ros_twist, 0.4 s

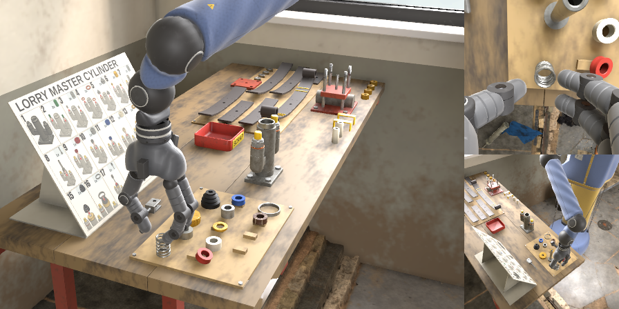R 928 196 66, -1 -2 -100, -94 35 0, 33, tips 0 -29 177, 15 27 178, -15 27 178. Base. Camera 775 1106 629, 2 -91 -41, -100 -3 2

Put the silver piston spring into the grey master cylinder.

twist: {linear: {x: -0.009, y: -0.020, z: -0.055}, angular: {x: 0.00, y: 0.00, z: 0.00}}
gripper: {position: 0.033}
thumb: {thumb_x: 0.000, thumb_y: 0.000, thumb_z: 0.000}
index: {index_x: 0.000, index_y: 0.000, index_z: 0.000}
middle: {middle_x: 0.000, middle_y: 0.000, middle_z: 0.000}
cmd_vel: {linear: {x: 0.000, y: 0.000}, angular: {z: 0.000}}
